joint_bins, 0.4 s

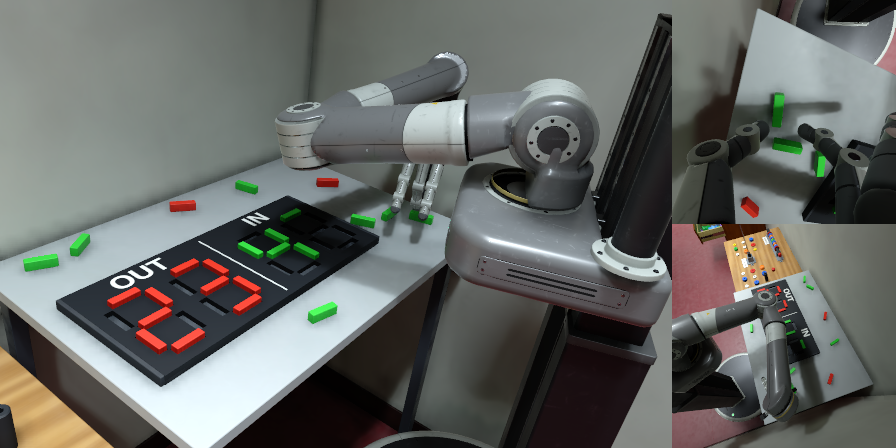R joints -1 106 -91 125 55 129 103, 255 -363 864, 0 6 -100, 4 100 6, 37, tips 0 -32 176, 30 125 157, 0 29 178, -30 124 157. Torso joints 801. Camera 154 883 1439, 20 -86 -48, -95 -28 11

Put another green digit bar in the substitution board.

135 132 130 126 132 129 133 62 128 128 128 128 128 128 128 128 128 128 128 128 128
